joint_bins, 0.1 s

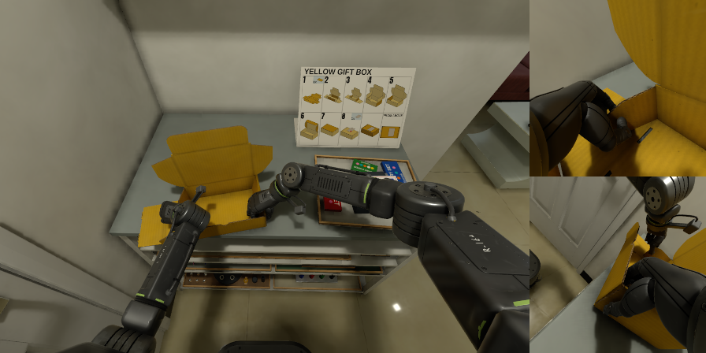R joints 61 17 -95 62 111 -46 -72, 491 13 800, -1 3 -100, -15 99 3, 15, tips 12 21 107, 19 48 103, 4 49 102, -11 49 99, -32 69 92. L joints 7 8 -14 86 -37 -72 109, 530 276 790, 47 1 -88, -16 -98 -9, 0, tips 18 -30 90, 16 -42 91, 6 -38 53, -9 -36 47, -18 -35 42. Torso joints 792. Base. Camera 127 0 1457, 63 0 -78, 0 -100 0

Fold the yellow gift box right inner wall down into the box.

128 128 128 128 128 128 128 0 128 128 128 128 128 128 128 128 128 128 128 128 129 125 128 128 128 128 128 128 128 128 1 128 128 128 128 128 128 128 128 128 128 128 128 128 128 128 128 128 128 128
